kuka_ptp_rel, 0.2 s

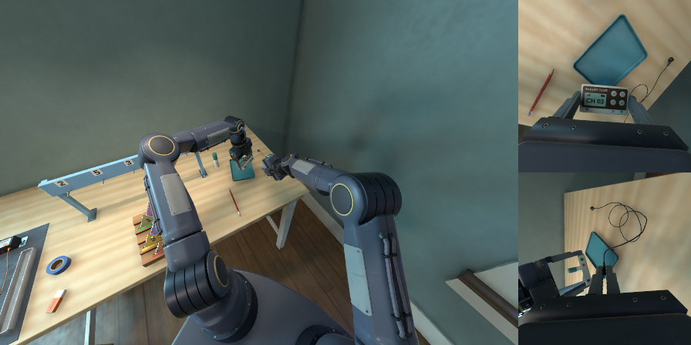R joints -41 67 -9 68 45 18 12, 574 269 131, 36 66 -66, -13 -67 -73, 6. L joints 43 49 48 70 127 -68 89, 585 381 117, 16 -8 -98, 98 -14 17, 85. Torso joints 524. Camera 46 38 717, 61 30 -73, 44 -90 0

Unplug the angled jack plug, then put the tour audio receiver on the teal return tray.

R: PTP_REL {A1 -6.18, A2 3.48, A3 -10.22, A4 -3.25, A5 0.17, A6 4.11, A7 13.89}
R: GRIP(0.0)
L: PTP_REL {A1 -4.27, A2 0.26, A3 -4.40, A4 -2.63, A5 -4.82, A6 -2.40, A7 3.19}
L: GRIP(74.7)
